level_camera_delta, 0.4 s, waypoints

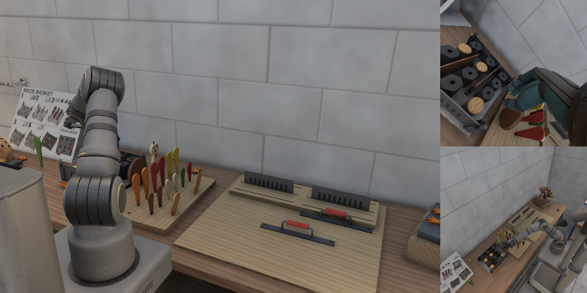R -385 489 1176, 6 100 7, 38 -9 92, 17, tips 13 25 105, 18 55 105, 4 54 105. Base. Camera 657, 0 38 93, 100 -1 0

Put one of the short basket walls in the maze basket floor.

R667454493497501494500t500500500i500500500m500500500 B500500500
